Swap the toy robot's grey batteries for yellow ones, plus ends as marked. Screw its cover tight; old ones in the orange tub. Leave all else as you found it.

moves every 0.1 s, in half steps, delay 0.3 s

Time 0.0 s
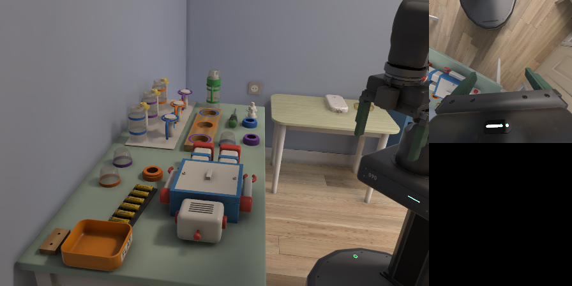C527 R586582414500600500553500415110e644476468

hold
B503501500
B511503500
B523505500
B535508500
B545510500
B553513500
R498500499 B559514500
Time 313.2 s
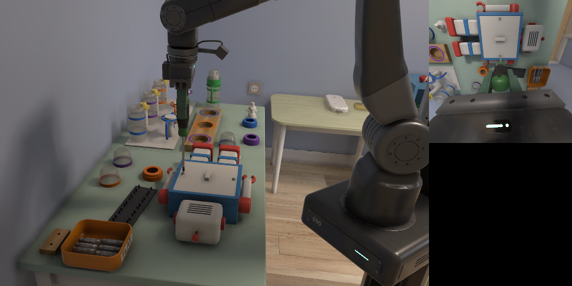C527 R484587455500600500518500402031e560482431

R501498498500382500500
R501498498500382500500
R503498499500382500500
R503498499499390502500
R503498499499430502500
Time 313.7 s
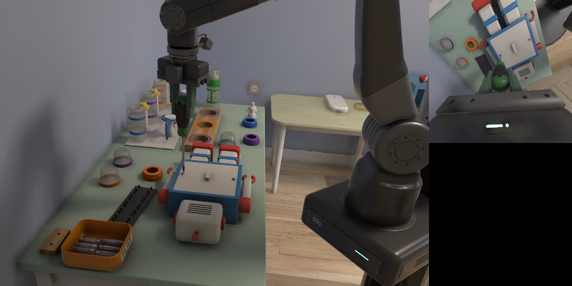C527 R484587455501600500596500470031e560482431

R503498499502472501500
hold
R501498498500500500500
hold
R503500499
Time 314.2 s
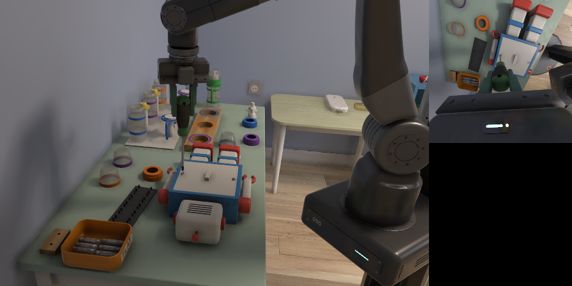C527 R484587455500600501597500524031e561482431

R503506499
R501512498500508500500
R501514498500548500500
R500510500499592502500
R500508500499614502500
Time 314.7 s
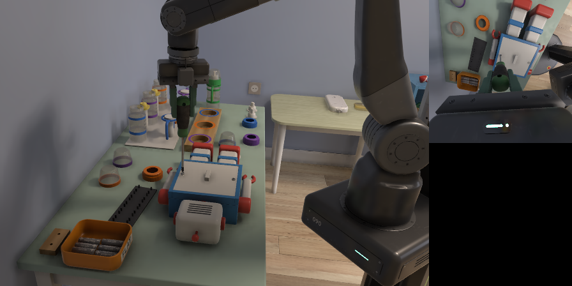C527 R484589455500600500598500521031e560483431

R499508502499618502500
R499508502500618500500
R499508502500620500500
R499508502500620500500
R502508501499620502500
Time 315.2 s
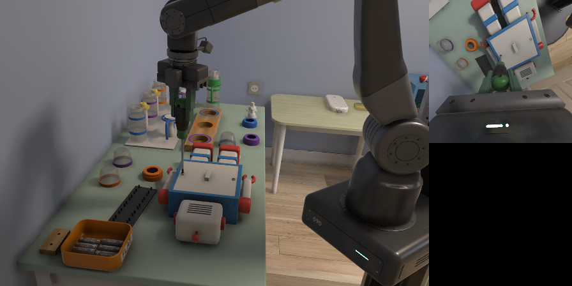C527 R483589456500600500573500432031e559483431

R502508501501620503500
R502508501502620501500
R501508503500620500500
R504508502499620502500
R504508502499618502500
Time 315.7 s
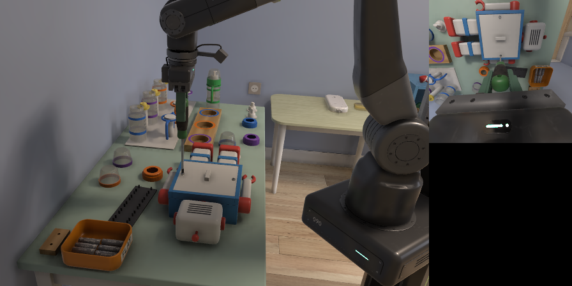C527 R483589456500600501473501404031e559483431

R504508500502618501500
R504508500500620500500
R504508500500620500500
R505510498500620500500
R504510497500620500500
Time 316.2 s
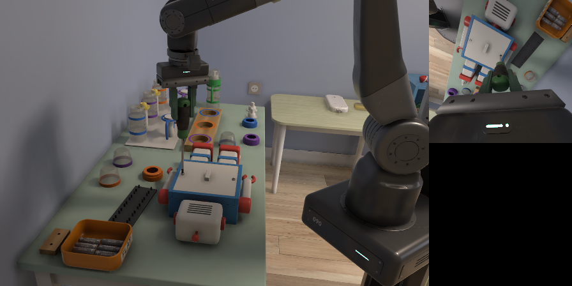C527 R484589457500600500402500478031e559483431

R504510497500620500500
R504510497500620500500
R505510496500620500500
R502510496500612500500
R502510496500570500500
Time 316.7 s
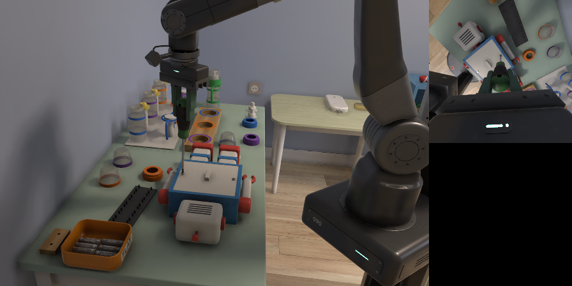C527 R484589457500600500436500577031e559483431

R501510498500528500500
hold
hold
R503496499500494500500
R503486499500482500500
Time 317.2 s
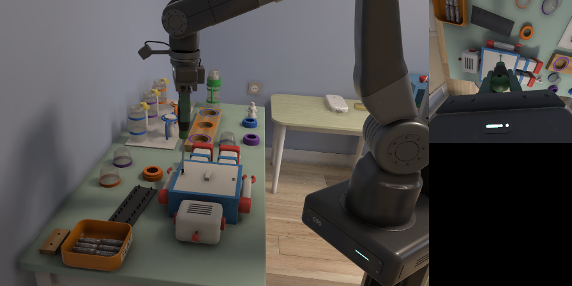C527 R485589456500600500484500599031e560483431

R501484498500448500500
R501492498500416500500
R501498498500394500500
R501498498500386500500
R501498498500382500500
